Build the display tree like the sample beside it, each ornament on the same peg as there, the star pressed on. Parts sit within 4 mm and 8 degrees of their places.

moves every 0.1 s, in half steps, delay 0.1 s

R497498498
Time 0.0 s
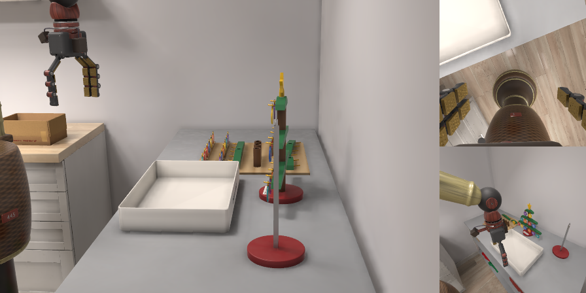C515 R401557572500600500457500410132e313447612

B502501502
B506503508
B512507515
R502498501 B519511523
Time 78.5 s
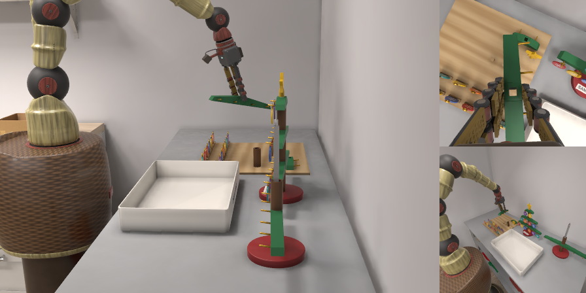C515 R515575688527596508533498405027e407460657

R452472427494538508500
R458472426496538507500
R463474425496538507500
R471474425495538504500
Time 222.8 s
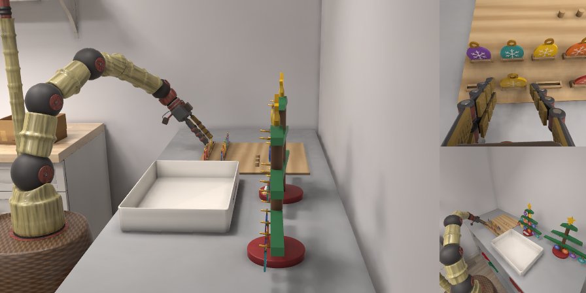C515 R481633757564577493489500401056e385542677

R508508498
hold
hold
R498496496501500498488
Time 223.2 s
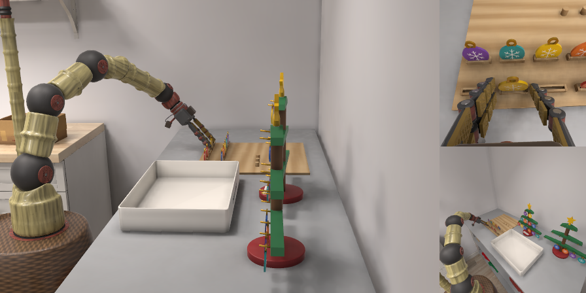C515 R483636756564577493489500401056e387544677

hold
hold
hold
hold
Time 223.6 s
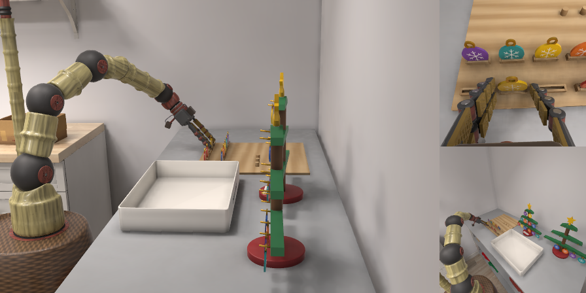C515 R483636756564576493489500401056e387544677

hold
hold
hold
R498494499500500500496
hold
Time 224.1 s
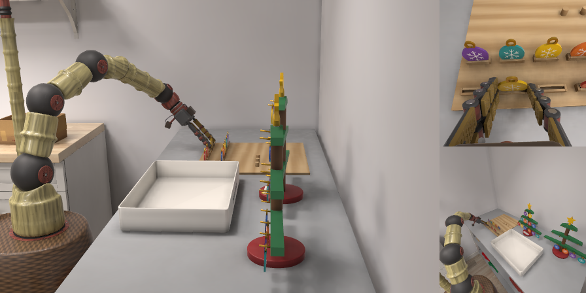C515 R483636756564576493489500401047e387544677

hold
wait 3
R499496494
R500496493
hold
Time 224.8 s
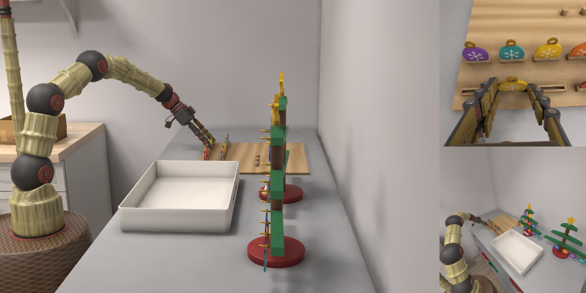C515 R483636756564576493489500401047e387544677

hold
hold
R499486497
R499474497
R498458496
